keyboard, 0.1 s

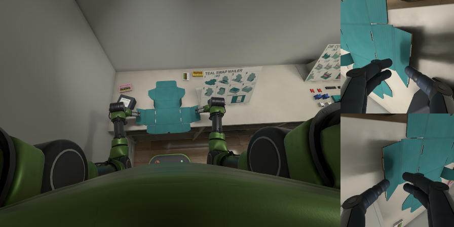R 217 908 396, -53 84 15, -85 -50 -16, 23, tips 0 -22 146, 12 18 146, -12 18 147. L -252 909 370, 51 84 21, -86 50 6, 23, tips 0 22 146, 12 -17 147, -12 -17 147. Base. Camera 978, 0 92 39, 100 0 0

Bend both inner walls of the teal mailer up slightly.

R> a6 r5 x12 L> d6 r5 w1 x11
